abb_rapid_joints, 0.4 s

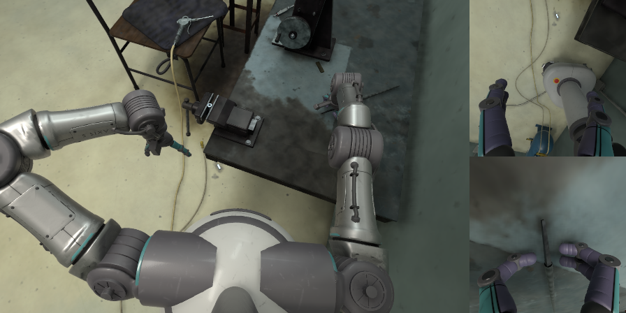R joints 96 6 -6 29 -3 -53 -30, 509 -268 0, 22 -16 -96, 89 45 13, 22, tips 0 -17 83, 8 16 85, -8 16 85. L joints 142 51 45 126 114 73 -31, 267 187 122, 0 0 -100, 0 -100 0, 83, tips 0 50 96, 8 -49 97, -8 -49 97. Torso joints 68. Camera 38 5 663, 39 3 -92, 8 -100 0
T_ROB_R: MoveAbsJ [95.6,6.0,-5.8,28.6,-3.0,-53.3,-30.1], vmax, fine, tool0;
T_ROB_R: g_MoveTo 21.7;
T_ROB_R: Set_thumb [0.0,-16.7,83.2];
T_ROB_R: Set_index [7.6,16.2,84.9];
T_ROB_R: Set_middle [-7.6,16.2,84.9];
T_ROB_L: MoveAbsJ [141.9,51.1,45.1,126.4,114.5,72.8,-30.9], vmax, fine, tool0;
T_ROB_L: g_MoveTo 83.2;
T_ROB_L: Set_thumb [0.0,50.0,96.0];
T_ROB_L: Set_index [7.6,-49.3,96.7];
T_ROB_L: Set_middle [-7.6,-49.3,96.7];
Set_torso [68.5];

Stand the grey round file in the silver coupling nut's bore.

T_ROB_R: MoveAbsJ [95.3,6.0,-5.8,28.3,-3.0,-53.2,-30.1], vmax, fine, tool0;
T_ROB_R: g_MoveTo 9.2;
T_ROB_R: Set_thumb [0.0,-11.7,84.3];
T_ROB_R: Set_index [7.6,8.0,84.9];
T_ROB_R: Set_middle [-7.6,8.0,84.9];
